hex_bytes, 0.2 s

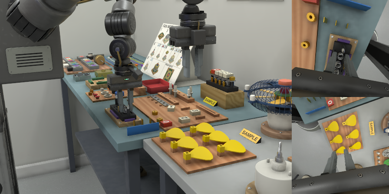R 116 201 901, 0 100 0, 95 0 30, 21. L -82 374 1149, 0 100 0, -93 0 -37, 22. Base. Camera 1274, -1 28 96, 100 3 0

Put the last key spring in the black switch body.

800800800800800800CFC8028017E8800800800B88800800800
